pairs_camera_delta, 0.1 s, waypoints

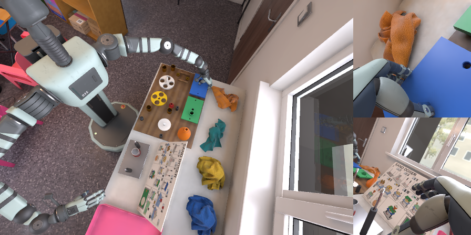R -385 348 744, 35 -21 91, 90 -19 -39, 81, tips 13 -10 103, 18 89 104, 3 90 105, -11 90 102. L 209 -245 1231, -26 28 92, -92 -37 -14, 63, tips 13 -4 105, 18 -81 107, 3 -80 105, -10 -79 102. Base. Camera 1829, 10 -35 -93

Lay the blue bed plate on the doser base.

R: position x=+0 y=+0 z=+0 | L: position x=+2 y=-2 z=-5 rotation rx=+0.2 ry=-0.6 rz=-0.4 grip=-15 thumb thumb_x=+1 thumb_y=-20 thumb_z=-1 index index_x=+0 index_y=+7 index_z=+1 middle middle_x=+0 middle_y=+10 middle_z=-1 ring ring_x=+0 ring_y=+4 ring_z=+0 | base forward=-1 left=+0 turn_left=+0.0
